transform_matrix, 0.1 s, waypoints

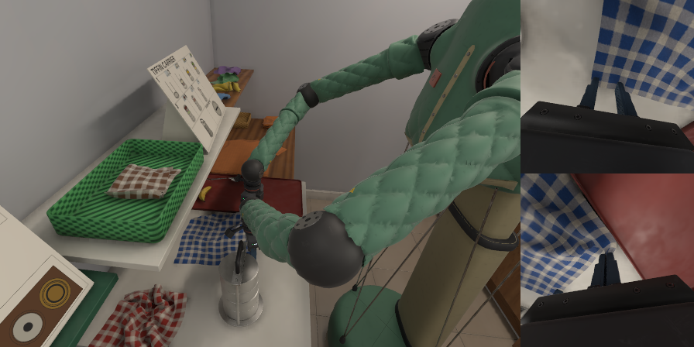R 698 -61 43, 0 0 -100, -37 -93 0, 1. L 669 135 13, -1 -1 -100, 28 -96 0, 30. Base. Camera 574 843 827, 9 -84 -54, -99 -12 2
right matrix: 0.929 -0.369 0.001 0.698 -0.369 -0.929 -0.002 -0.061 0.001 0.001 -1.000 0.043; gripper: 0.001
left matrix: 0.960 0.279 -0.012 0.669 0.279 -0.960 -0.005 0.135 -0.013 0.001 -1.000 0.013; gripper: 0.030
base: 0.000 0.000 0.000

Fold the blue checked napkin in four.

right matrix: 0.927 -0.376 0.002 0.699 -0.376 -0.927 -0.001 -0.061 0.003 0.000 -1.000 0.042; gripper: 0.000
left matrix: 0.960 0.279 -0.012 0.669 0.279 -0.960 -0.005 0.136 -0.013 0.002 -1.000 0.011; gripper: 0.026
